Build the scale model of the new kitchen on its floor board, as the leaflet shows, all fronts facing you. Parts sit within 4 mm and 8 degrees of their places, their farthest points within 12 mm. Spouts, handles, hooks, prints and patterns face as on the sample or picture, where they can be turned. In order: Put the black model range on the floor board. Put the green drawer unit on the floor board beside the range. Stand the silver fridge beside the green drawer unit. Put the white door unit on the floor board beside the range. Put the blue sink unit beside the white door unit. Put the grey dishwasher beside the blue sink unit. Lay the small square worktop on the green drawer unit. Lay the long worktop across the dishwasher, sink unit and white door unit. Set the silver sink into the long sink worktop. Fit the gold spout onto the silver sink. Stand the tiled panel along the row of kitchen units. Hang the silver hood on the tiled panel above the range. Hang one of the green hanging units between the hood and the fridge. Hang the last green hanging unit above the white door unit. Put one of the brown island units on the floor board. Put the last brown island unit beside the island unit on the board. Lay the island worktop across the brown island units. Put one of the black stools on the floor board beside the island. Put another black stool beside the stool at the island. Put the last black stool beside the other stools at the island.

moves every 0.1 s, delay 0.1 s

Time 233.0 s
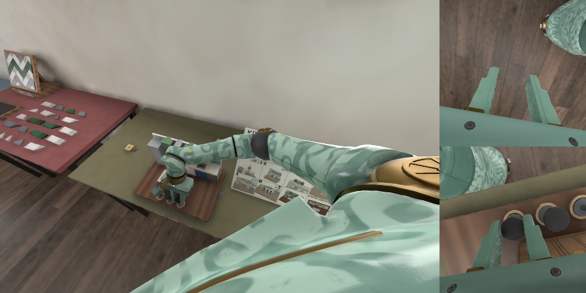C550 R456652303488595471406499535037e533583320 L373594251500600500594500467035e370537178 E474550

R500499500
hold
hold
R500498500
R501490500
R503480501
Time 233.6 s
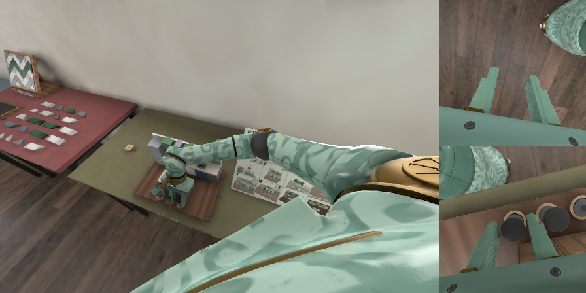C550 R456651303488595471406499535036e534582321 L373594251500600500594500467035e370537178 E474550

R513469504
R525462509
R540462514
R551465518500500500524
R559468520
